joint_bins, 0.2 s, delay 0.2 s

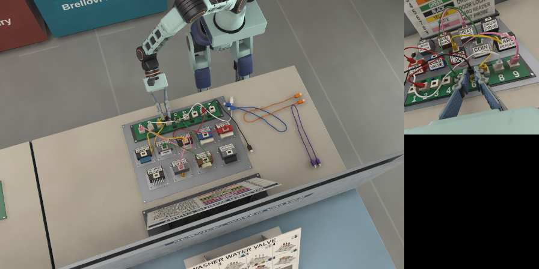R joints 54 50 -29 115 97 70 28, 343 -418 68, 80 0 -61, -2 -100 -3, 15. Torso joints 390. Base. Camera 1022 -540 1550, -33 15 -93, 34 94 3

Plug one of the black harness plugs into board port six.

127 127 129 131 130 127 127 0 128 128 128 128
